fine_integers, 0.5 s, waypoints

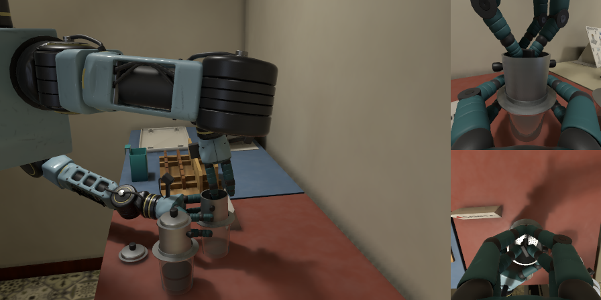R 359 -288 156, 13 -11 -99, -65 -76 0, 0, tips 18 -5 131, 19 7 130, -19 9 131, -19 -14 130. L 343 -271 90, 43 -90 -4, -90 -43 0, 55, tips 19 36 131, 19 -36 131, -19 -39 131, -19 41 131. Base. Camera -188 -780 498, 71 63 -32, 66 -75 0
35855,-28819,15643,28818,-10751,2476,0,1839,-545,13067,1857,722,13049,-1857,910,13101,-1857,-1362,13035,34343,-27140,9033,15587,-9890,15060,5528,1881,3590,13063,1857,-3558,13092,-1857,-3878,13061,-1857,4111,13073,0,0,0

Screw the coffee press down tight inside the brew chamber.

33844,-29258,15643,15874,-25371,1345,0,1839,-447,12969,1857,407,12878,-1857,316,12889,-1857,-964,12917,34344,-27113,9041,15607,-10065,15027,4170,1857,1716,12698,2057,-552,12291,-1657,-783,12265,-1657,1107,12473,20,3,5
